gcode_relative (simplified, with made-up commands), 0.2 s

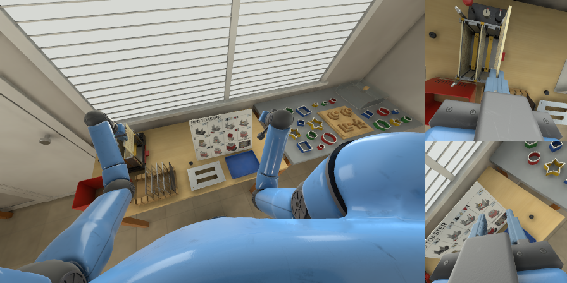R 511 -421 370, 62 -29 -73, -59 -78 -19, 40. L 678 329 268, 27 0 -96, -1 -100 0, 3. Base. Camera 100 -19 914, 54 -15 -83, -27 -96 0

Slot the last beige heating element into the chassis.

T2 G91 G1 X-2.2 Y-0.2 Z-5.3 A-0.1 B-1.7 C0.5 S0.1
